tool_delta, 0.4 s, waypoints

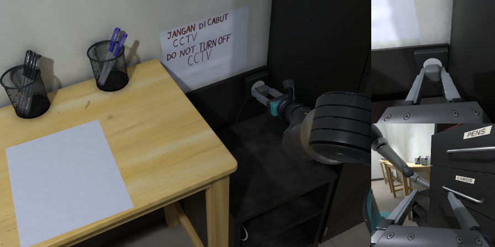R 630 688 747, -95 7 32, 32 4 95, 80. L 192 904 1093, -41 25 88, 91 -1 42, 36. Camera 994, -4 69 73, 100 6 0

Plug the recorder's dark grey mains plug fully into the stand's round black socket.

R500501500 L504500505500497500490
